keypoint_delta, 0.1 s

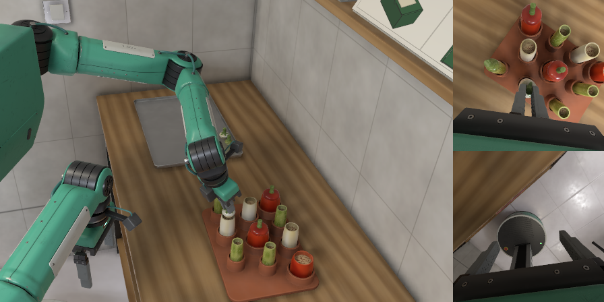R -229 814 752, 0 100 0, -19 0 -98, 110. L 45 871 1003, 29 93 23, 63 0 -78, 11. Base. Camera 1854, 3 57 82, 100 -5 0

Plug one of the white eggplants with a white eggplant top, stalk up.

R500500500 L499509500498500503504500496 B500500500
